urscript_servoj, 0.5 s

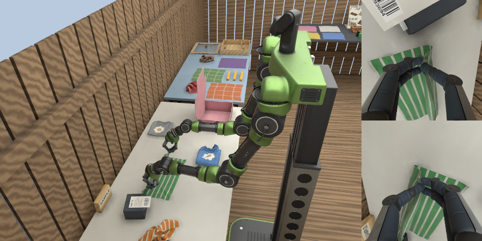R joints -1 11 79 18 -37 152, 659 -193 84, 27 0 -96, -92 -30 -26, 0, tips 0 -4 141, 12 6 144, -12 6 145. L joints -9 17 70 11 -33 161, 687 120 79, 27 0 -96, 90 -35 26, 0, tips 0 6 142, 12 -6 144, -12 -7 144. Torso joints 736. Base. Camera 152 1161 1299, 24 -79 -56, -97 -24 -7
servoj([-0.0150, 0.1918, 1.3846, 0.3061, -0.6458, 2.6608]) # right
rq_move(255) # right
set_thumb([0.000, -0.004, 0.141]) # right
set_index([0.012, 0.006, 0.144]) # right
set_middle([-0.012, 0.006, 0.145]) # right
servoj([-0.1562, 0.2971, 1.2261, 0.1853, -0.5694, 2.8040]) # left
rq_move(255) # left
set_thumb([0.000, 0.006, 0.142]) # left
set_index([0.012, -0.006, 0.144]) # left
set_middle([-0.012, -0.007, 0.144]) # left
set_torso([0.736])
set_base([0.000, 0.000, 0.0000])

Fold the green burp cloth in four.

servoj([-0.0280, 0.1206, 1.4538, 0.2419, -0.7293, 2.7489]) # right
set_thumb([0.000, 0.010, 0.133]) # right
set_index([0.012, -0.008, 0.137]) # right
set_middle([-0.012, -0.007, 0.138]) # right
servoj([-0.1608, 0.2287, 1.3040, 0.1482, -0.6714, 2.8716]) # left
set_thumb([0.000, -0.009, 0.133]) # left
set_index([0.012, 0.006, 0.138]) # left
set_middle([-0.012, 0.006, 0.138]) # left
set_base([0.000, 0.000, 0.0001])
